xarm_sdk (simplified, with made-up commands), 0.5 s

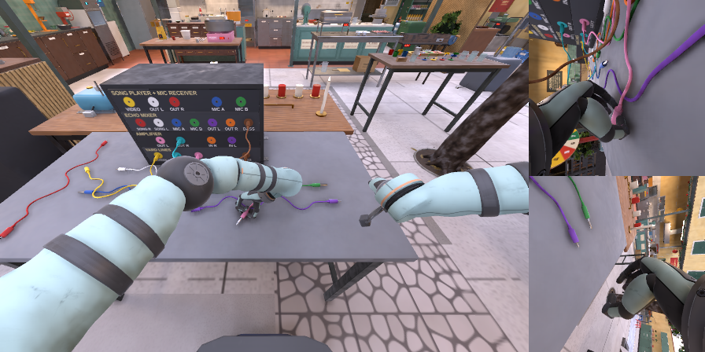R 478 -333 117, 7 -52 -85, 100 4 6, 14, tips 14 21 90, 14 58 91, 5 37 62. L 501 67 0, -44 30 -85, -50 -87 -5, 7, tips 14 -25 90, 15 -52 91, 6 -36 62. Base. Head 0 35. Camera 175 -2 522, 70 0 -71, 0 -100 0
right.set_servo_cartesian([477.6, -333.2, 117.3, 176.2, 31.7, 90.2])
right.set_gripper_position(147)
right.move_thumb(14.3, 20.7, 90.3)
right.move_index(14.2, 57.7, 91.4)
right.move_middle(5.5, 36.7, 62.4)
left.set_servo_cartesian([500.9, 67.5, 0.1, -176.5, 31.9, -28.1])
left.set_gripper_position(72)
left.move_thumb(13.5, -24.9, 89.9)
left.move_index(14.8, -52.4, 91.4)
left.move_middle(5.7, -36.2, 62.3)
base.move(0.0, 0.0, 0.0)
head.move(0.0, 34.9)

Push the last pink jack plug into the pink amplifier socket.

right.set_servo_cartesian([478.1, -333.2, 117.3, 176.3, 31.7, 90.2])
right.set_gripper_position(149)
right.move_thumb(14.2, 20.7, 90.2)
right.move_index(14.3, 58.4, 91.6)
right.move_middle(5.5, 36.5, 62.3)
left.set_servo_cartesian([500.4, 67.9, -1.6, -176.5, 32.0, -28.1])
left.set_gripper_position(43)
left.move_thumb(14.5, -27.4, 89.9)
left.move_index(15.5, -48.3, 90.4)
left.move_middle(5.7, -36.1, 62.4)
base.move(-0.1, -0.1, 0.0)
head.move(-0.1, 34.9)
